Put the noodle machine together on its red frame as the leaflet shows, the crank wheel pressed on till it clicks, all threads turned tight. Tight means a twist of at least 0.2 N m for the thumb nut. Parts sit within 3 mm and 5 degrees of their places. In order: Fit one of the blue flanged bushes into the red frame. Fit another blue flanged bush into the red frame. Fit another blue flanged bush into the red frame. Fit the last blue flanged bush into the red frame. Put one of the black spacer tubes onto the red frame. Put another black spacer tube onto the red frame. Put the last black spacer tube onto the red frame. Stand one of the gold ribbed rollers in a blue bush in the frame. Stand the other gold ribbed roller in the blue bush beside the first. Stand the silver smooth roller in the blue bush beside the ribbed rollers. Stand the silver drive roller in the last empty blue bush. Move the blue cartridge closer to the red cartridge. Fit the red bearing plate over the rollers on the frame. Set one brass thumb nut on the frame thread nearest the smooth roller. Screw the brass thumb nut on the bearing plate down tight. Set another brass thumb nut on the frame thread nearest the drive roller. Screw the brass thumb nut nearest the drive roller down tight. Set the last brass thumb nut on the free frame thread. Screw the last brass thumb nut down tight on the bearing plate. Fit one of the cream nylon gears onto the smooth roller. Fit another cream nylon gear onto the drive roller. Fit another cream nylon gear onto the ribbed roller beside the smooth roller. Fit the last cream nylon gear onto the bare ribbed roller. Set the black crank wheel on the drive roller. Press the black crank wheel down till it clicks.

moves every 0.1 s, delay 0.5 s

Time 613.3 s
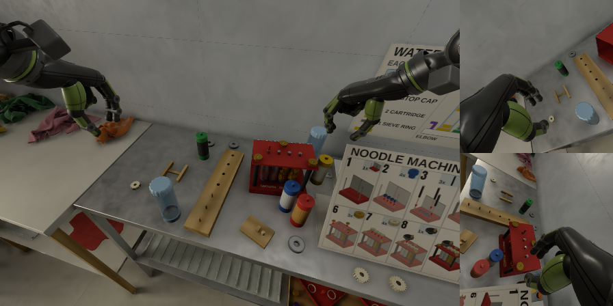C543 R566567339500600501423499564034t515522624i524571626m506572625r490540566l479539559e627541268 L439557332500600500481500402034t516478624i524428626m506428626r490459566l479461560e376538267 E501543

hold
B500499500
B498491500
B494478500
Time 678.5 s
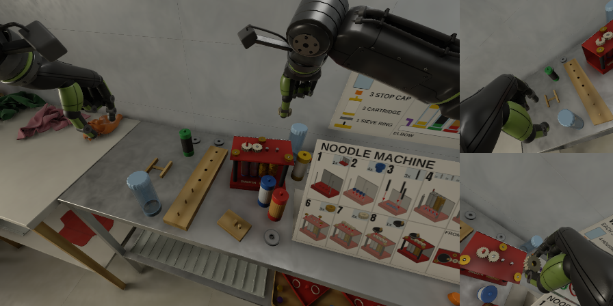C543 R535565359500600499533500594013t517528624i515567625m506545562r490543556l478541551e593535301 L438557331500600500481500402026t515481624i515425626m506456574r490460566l479461560e376537265 E501543

R501535499501507500500
R501518499501504500500
R501505498
hold
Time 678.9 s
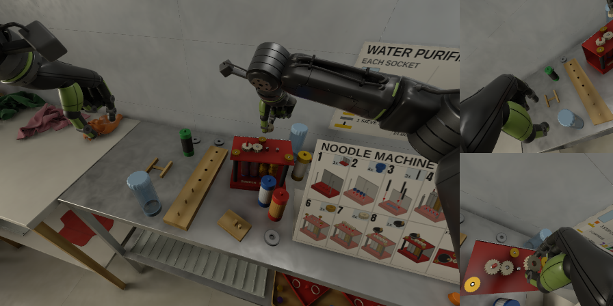C543 R529585367500600500555500584013t517528624i515567625m506545562r490543556l478541551e583543308 L438557331500600500481500402026t515481624i515425626m506456574r490460566l479461560e376537265 E501543

R501499498
hold
hold
R502499499
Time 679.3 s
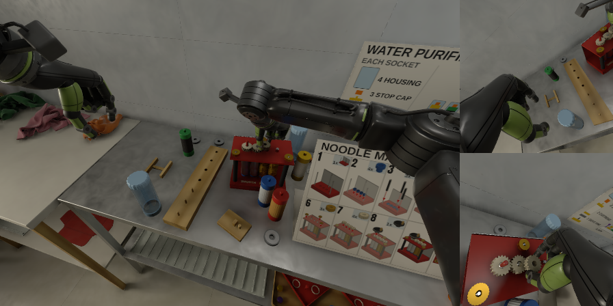C543 R529600367500600500565499576013t515528624i515568625m506545562r490543556l478541551e580551309 L438557331500600500481500402026t515481624i515425626m506456574r490460566l479461560e376537265 E501543

hold
hold
hold
R506496500
R510494502
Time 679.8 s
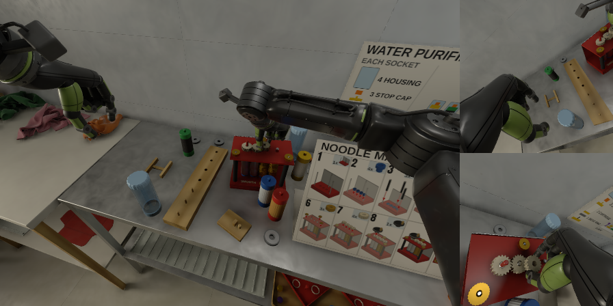C543 R529600367500600500565499576013t515528624i515567625m506545562r490543556l478541551e580551309 L438557331500600500481500402026t515481624i515425626m506456574r490460566l479461560e376537265 E501543

R509495502
hold
R501499499
hold
hold
